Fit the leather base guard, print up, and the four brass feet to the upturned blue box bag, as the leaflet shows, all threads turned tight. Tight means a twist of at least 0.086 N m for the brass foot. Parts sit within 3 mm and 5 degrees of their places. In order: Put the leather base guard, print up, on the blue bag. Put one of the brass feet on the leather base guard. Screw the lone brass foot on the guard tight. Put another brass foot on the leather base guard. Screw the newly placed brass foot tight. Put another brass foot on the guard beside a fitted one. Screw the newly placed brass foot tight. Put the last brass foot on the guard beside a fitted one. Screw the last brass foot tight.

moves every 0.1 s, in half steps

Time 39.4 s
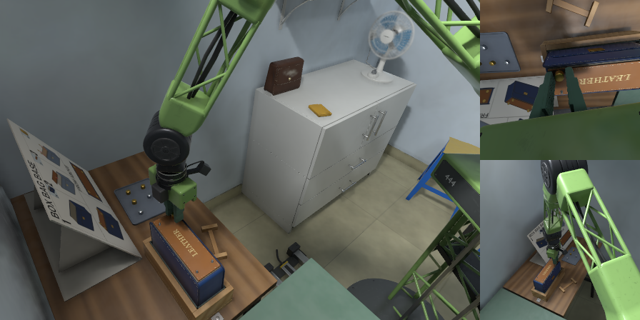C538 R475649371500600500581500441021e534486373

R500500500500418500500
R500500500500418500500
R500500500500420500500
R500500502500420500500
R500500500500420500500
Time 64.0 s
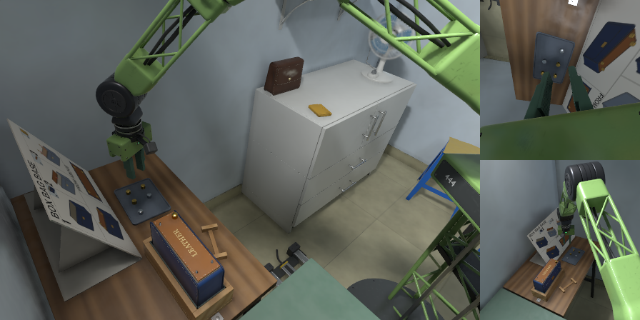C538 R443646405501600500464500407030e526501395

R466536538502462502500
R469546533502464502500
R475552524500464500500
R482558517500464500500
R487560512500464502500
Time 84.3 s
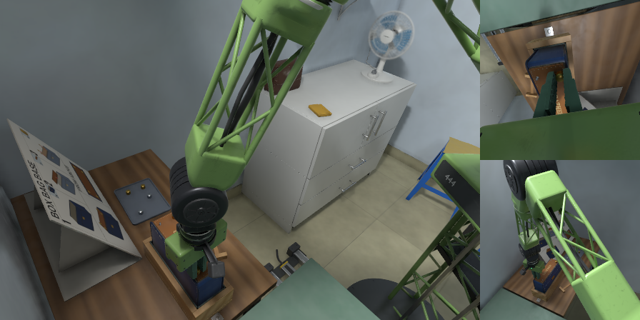C538 R493649335500600500425500434014e541481346

R498498502498578500500
R500498502500578500500
R500500500502576500500
R500500500500576500500
R500498502500578502500
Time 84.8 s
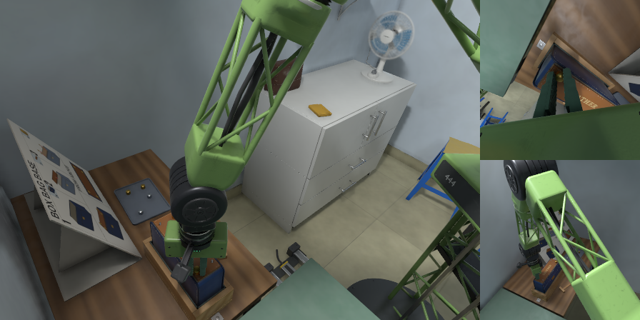C538 R493649335500600500400500503014e540481346

R500498502500578500500
R498500500500580500500
R498500500500580500500
R500498500500580500500
R500498500500580500500
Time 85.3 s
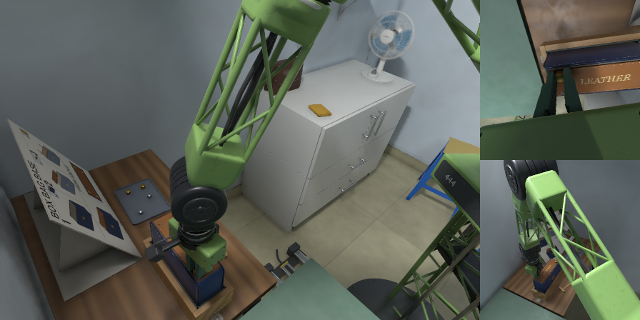C538 R493649336500600500430500572014e540481346

R500498500500570500510
R500498500500540500507
hold
hold
hold
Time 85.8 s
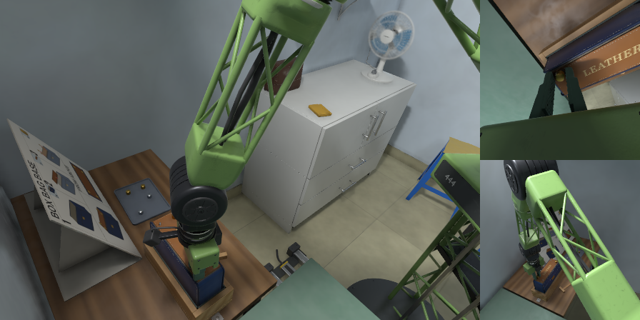C538 R493649336500600500457500590021e541481346

hold
R500502500500466500500
R500502500500432500500
R500500500500420500500
R500500500500420500500
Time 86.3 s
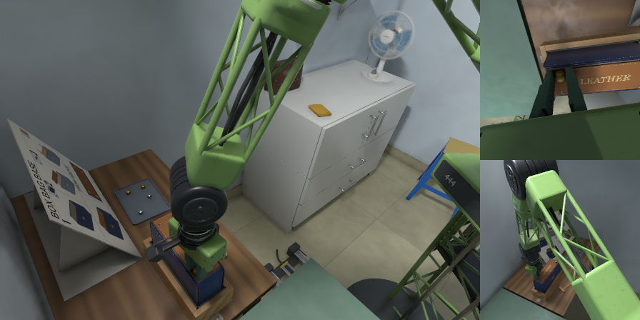C538 R493649335500600500420500560021e540481346

R500500500500420500500
R500500500500420500500
R500500500500420500500
R500500500500420500500
R500500500500418500500
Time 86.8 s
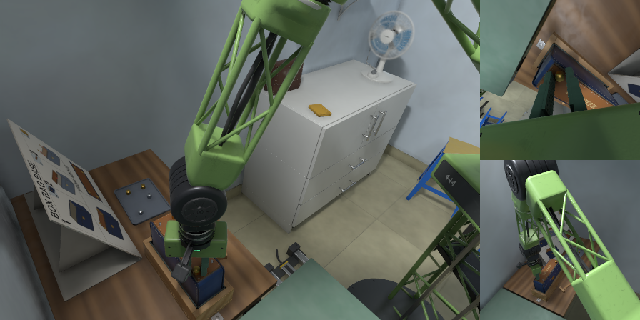C538 R493649335500600500401500486021e540481346

R500500500500418500500
R500500500500420500500
R500500500500420500500
R500500500500420500500
R500500500500420500500
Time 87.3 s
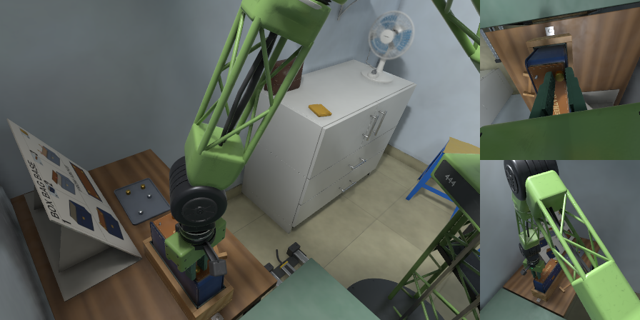C538 R493649335500600500439500420021e540481346

R500500500500420500500
R500500500500420500500
R500500500500420500500
R500500500500420500500
R500500500500420500500
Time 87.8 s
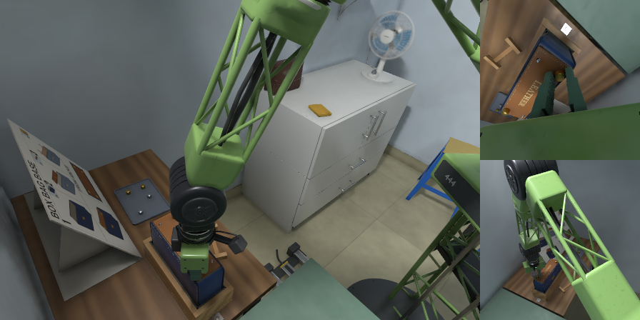C538 R493649335500600500513500401021e540481346

R500500500500420500500
R500500500500420500500
R500500500500420500500
R500500500500420500500
R500500500500420500500
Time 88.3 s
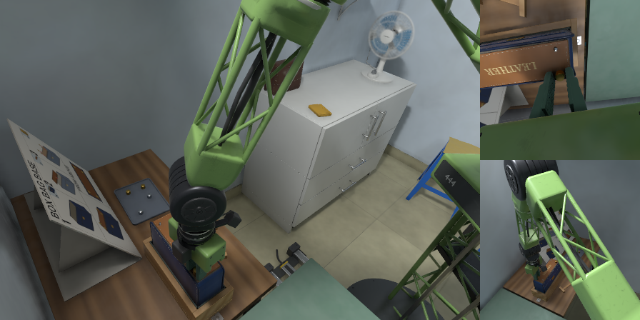C538 R493649335500600500578500438021e540481346

R500500500500420502500
R500500500500420502500
R500500500500420500500
R500500500500420500500
R500500500502420500500
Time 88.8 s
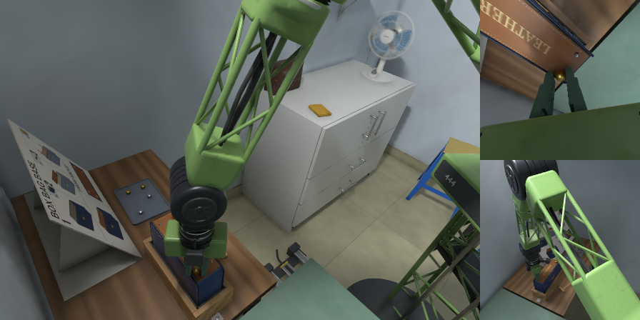C538 R493649336500600500599500511021e540481346

R500500500502420500500
R500500500500420500500
R500500502500420500500
R500500500500420500500
R500500498500420500500
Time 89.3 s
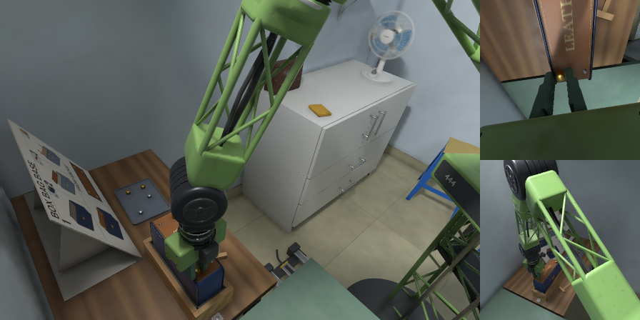C538 R493649335500600500563500577021e540481346

R500500500500420500500
R500500502500420500500
R500500500500420500500
R500500500500436500479
R500500500500468500500
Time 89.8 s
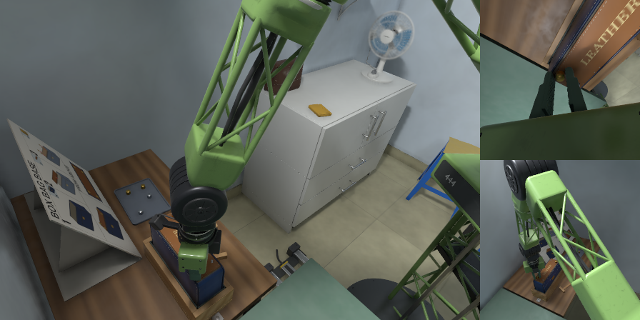C538 R493649336500600500501500600018e540481346

R500500500500490500500
hold
hold
hold
hold
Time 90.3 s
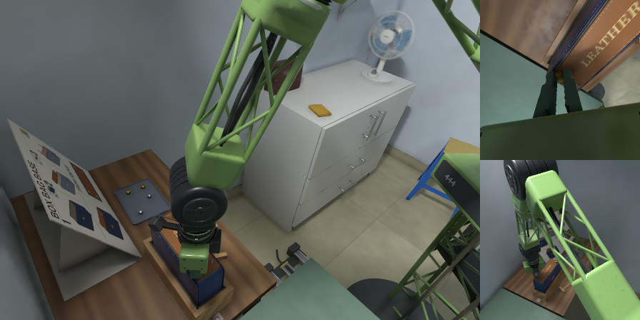C538 R493649336500600500499500600014e540481346

R500500500500534500500
R500500500500566500500
R500500500500578500500
R500500500500580500500
R500500500500580500500
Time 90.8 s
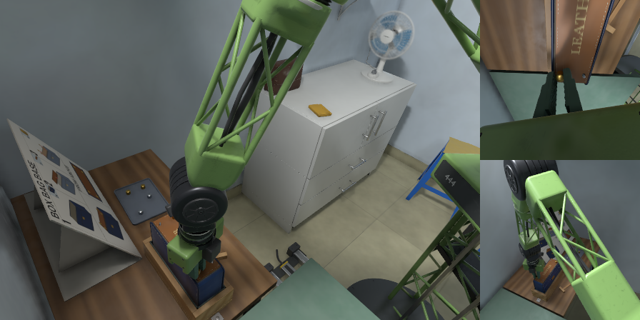C538 R493649336500600500559500581014e540481346

R500500500500580500500
R500500500500580500500
R500500500500580500500
R500500500500580500500
R500500500500580500500
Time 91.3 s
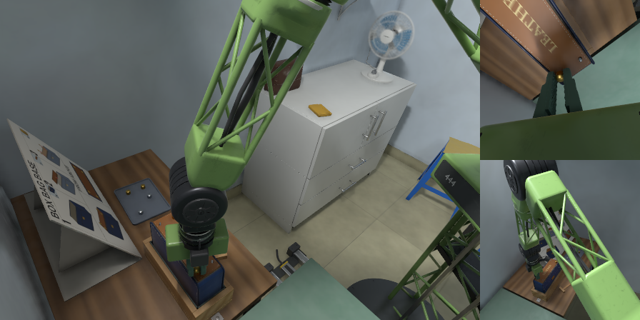C538 R493649336500600500599500516014e540481346

R500500500500582500500
R500500500500582500500
R500500500500580500500
R500500500500580500500
R498500500500580500500
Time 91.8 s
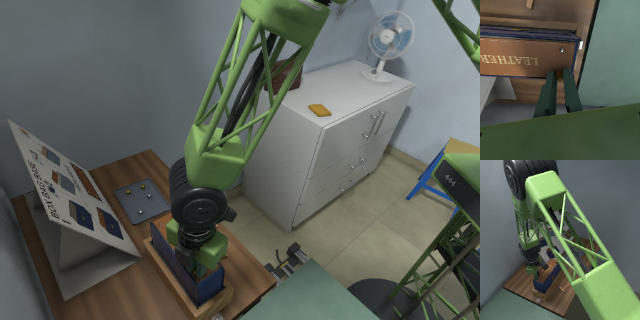C538 R493649335500600500581500442014e540481346

R498498502500580500500
R500498502500580502500
R500500500500582502500
R500500500500582500500
R500500500500580500500
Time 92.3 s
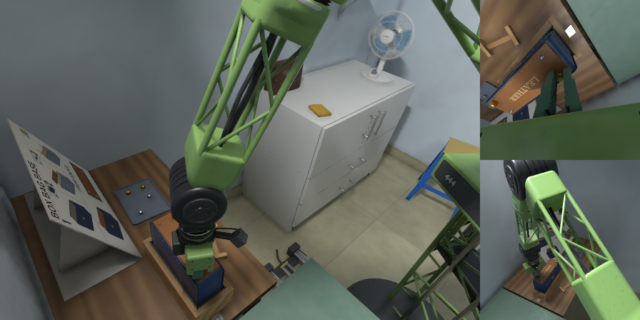C538 R493649335500600500517500401014e540481346

R500498500500580500500
R500498500500580500500
R500498500500580500500
R500498502500582500500
R500498502500582500500
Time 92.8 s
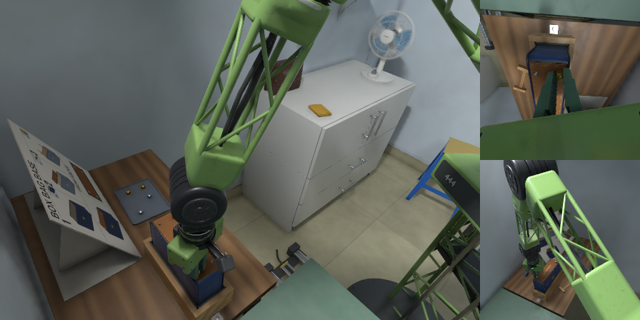C538 R493649336500600500442500418014e540481346

R500500500500580500500
R500500500500580500500
R500498500500580500500
R500498502500580500500
R500498502500580500500
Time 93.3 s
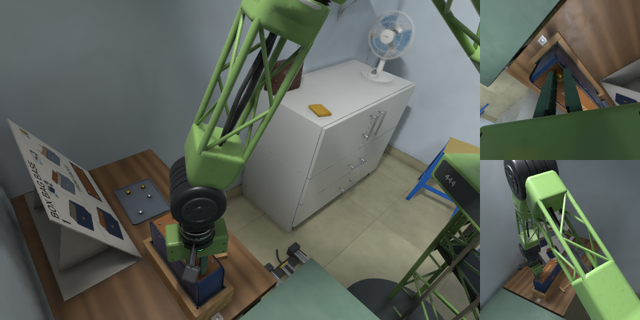C538 R493649336500600500402500482014e540481346

R500500500500580500500
R500500500500578500500
R500500500500578500500
R500498502500578500500
R500498500500578500500
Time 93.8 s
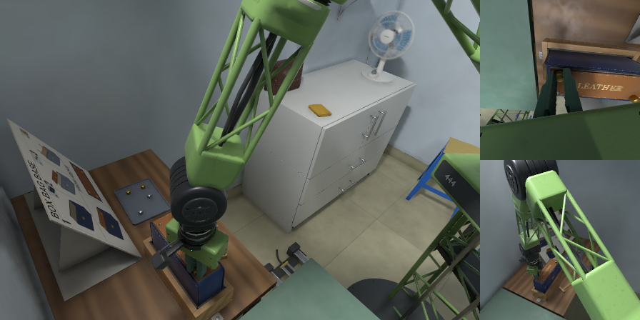C538 R493649336500600500416500555014e540481346

R500498500500578500500
R500498500500576500500
R500498500500570500510
R500498500500542500507
hold
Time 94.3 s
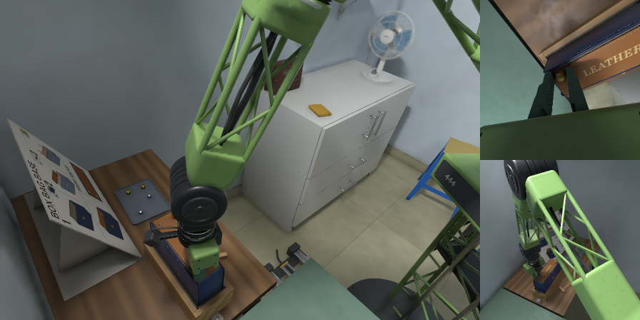C538 R493649336500600500458500591021e540481346

hold
hold
hold
R500502500500466500500
R500502500500430500500
R498502500500420500500
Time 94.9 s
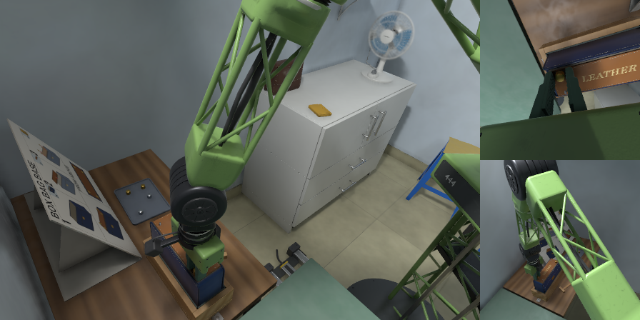C538 R493649336500600500430500571021e540481346

R500500500500420500500
R500500500500420500500
R500500500500420500500
R500500500500420500500
R500500500500420500500
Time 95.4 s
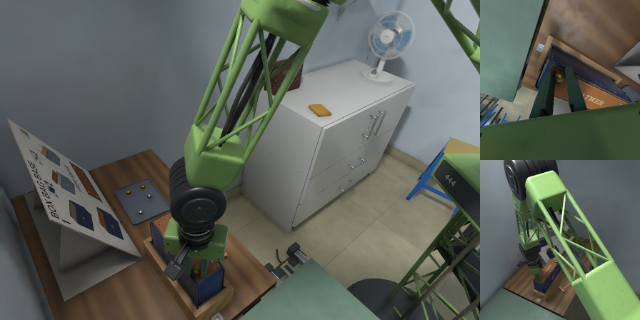C538 R493650336500600500400500502021e540481346

R500500500500420500500
R500500500500420500500
R500500500500420500500
R500498500500420500500
R500500500500420500500
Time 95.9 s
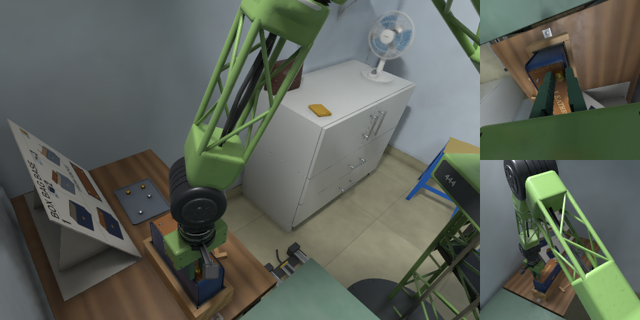C538 R493649336500600500427500431021e540481346

R500500500500420500500
R500500500500420500500
R500500500500420500500
R500500500500420500500
R500500500500420500500
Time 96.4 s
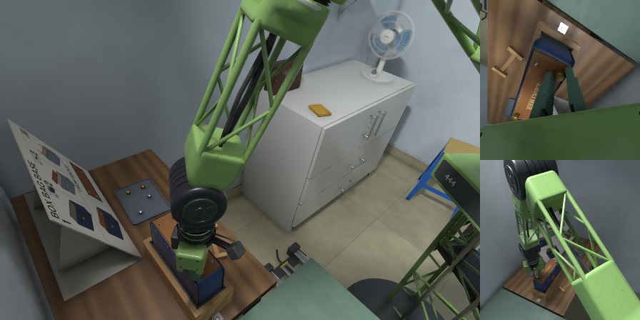C538 R493649335500600500496500400021e540481346

R500500500500420500500
R500500500500420500500
R500500500500420500500
R500500500500420500500
R500500500500420500500
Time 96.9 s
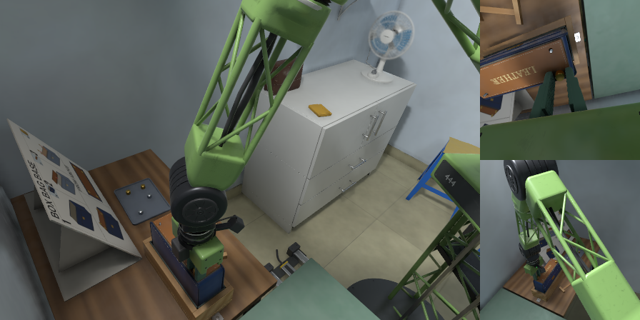C538 R493649335500600500567500426021e540481346

R500500500500420500500
R500500500500420500500
R500500500500420500500
R500500500500420500500
R500500500500420500500
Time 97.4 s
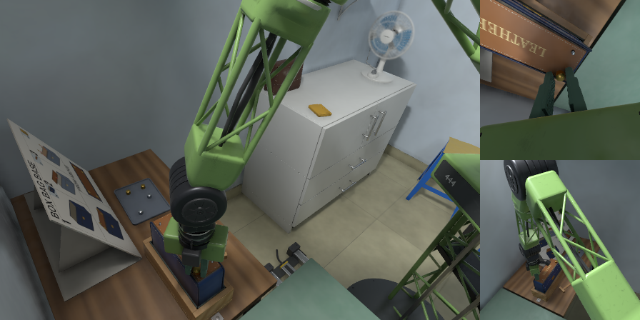C538 R493649335500600500600500495021e540481346

R500500500500420500500
R500500500500420500500
R500500500500420500500
R500500500500420500500
R500500500500420502500
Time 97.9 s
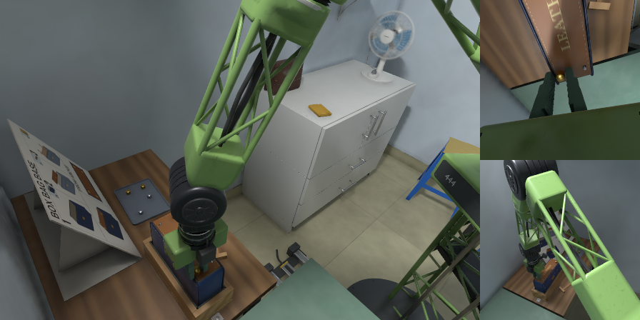C538 R493649335500600500575500566021e540481346

R500500500500420502500
R500500500500420500500
R500500500500420500500
R500500500500420500500
R500500500502436500479
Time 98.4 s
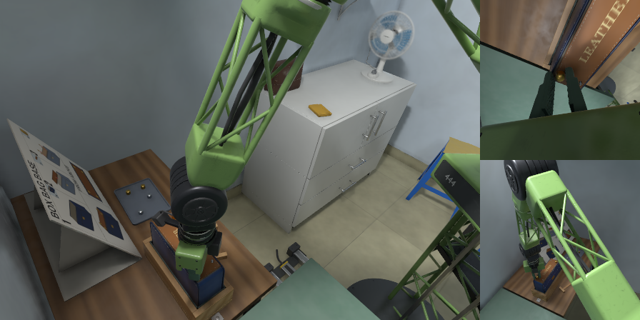C538 R493649336500600500509500600020e540481346

R500500500500468500500
R500500500500490500500
hold
hold
hold
hold
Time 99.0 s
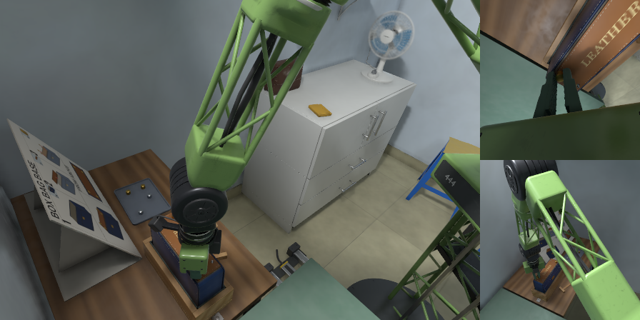C538 R493650335500600500500500600013e540481346

R500500500500534500500
R500500500500566500500
R500500500500576500500
R500500500500578500500
R500500500500578500500
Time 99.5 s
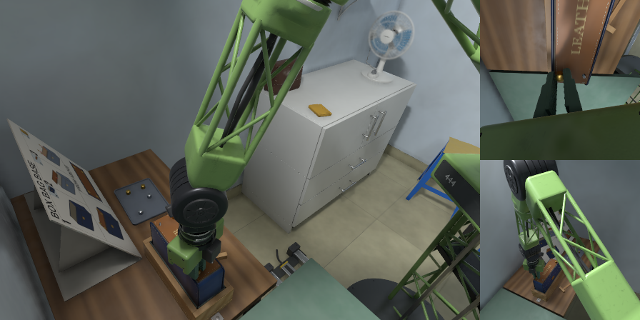C538 R493650335500600500559500581013e540481346

R500500500500578500500
R500500500500580500500
R498500500500580500500
R498500500500580500500
R500500500500580500500
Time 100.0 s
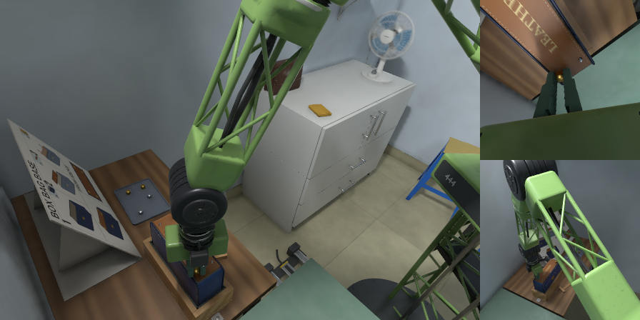C538 R493650335500600500599500517013e540481346

R500500502500580500500
R500498502500580500500
R500500500500580500500
R500500500500582500500
R500498500500582500500
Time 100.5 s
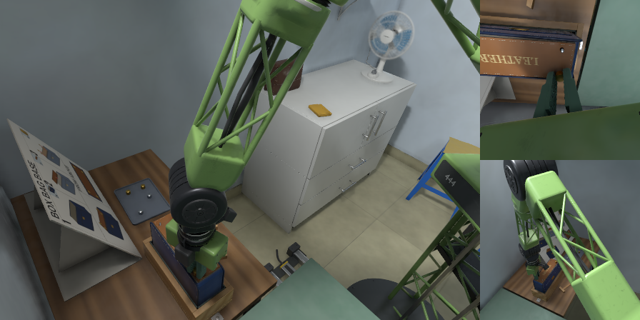C538 R493650335500600500582500443013e540481346

R500498502500580502500
R500500502500580500500
R500500500500580500500
R498500500500580500500
R500498500500580500500
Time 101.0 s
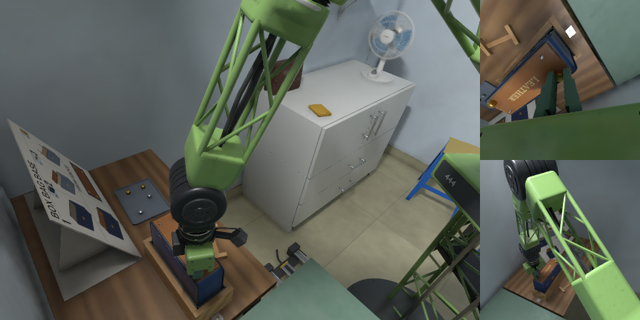C538 R493650335500600500518500402013e540481346

R500498500500580500500
R500498500500580500500
R500498500500582500500
R500498500500582500500
R500498500500580500500
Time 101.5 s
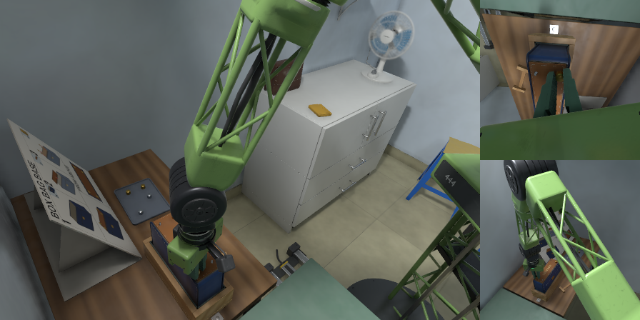C538 R493650335500600500444500417013e540481346

R500498502500580500500
R500498502500580500500
R500500500500580500500
R500500500500580500500
R500500500500580500500
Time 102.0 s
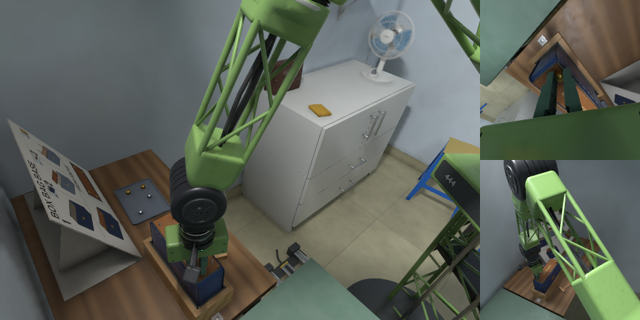C538 R493650335500600500402500481013e540481346

R500498500500580500500
R500498500500580500500
R500498502500582500500
R500498502500582500500
R498498500500580500500
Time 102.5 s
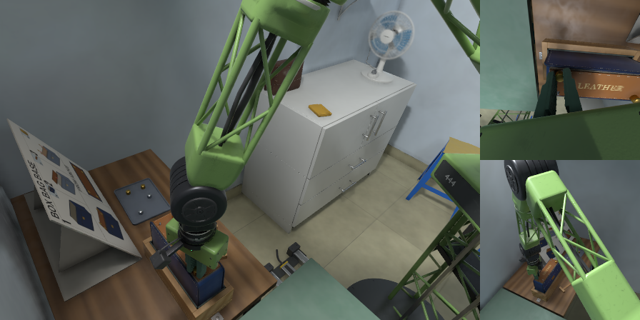C538 R493650336500600499417500556013e540481346

R500500500500578500500
R500500500500578500500
R500498500500568500510
R500498500500538500508
hold
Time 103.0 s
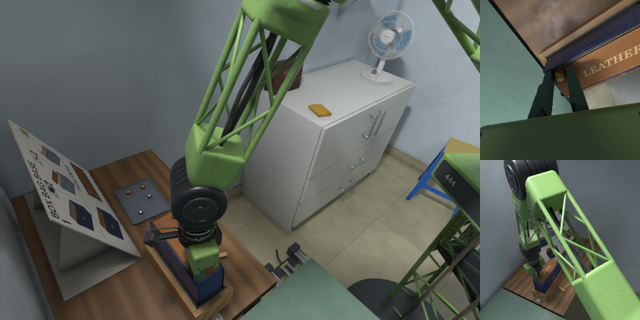C538 R493649335500600500458500591022e540481346

hold
hold
hold
R500500500500466500500
R500502500500432500500
R500502500500420500500
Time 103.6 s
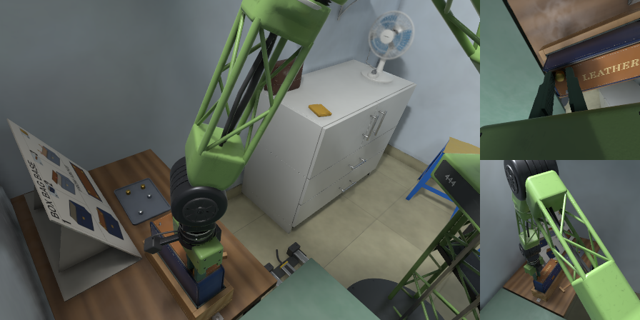C538 R493650335500600500436500577021e540481346

R500500500500418500500
R500498500500420500500
R500500500500420500500
R500500500500420500500
R500500500500420500500
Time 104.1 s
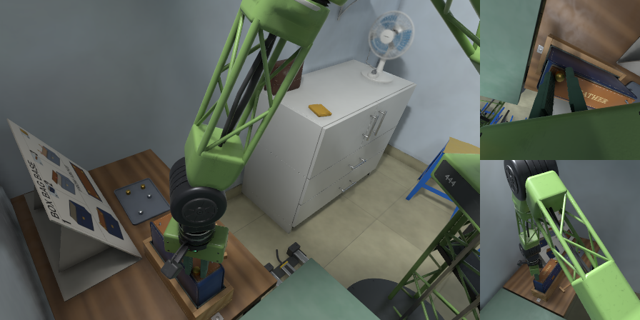C538 R493650335500600500400500510021e540481346

R500500500500420500500
R500500500500420500500
R500500500500420500500
R500500500500420500500
R500500500500420500500
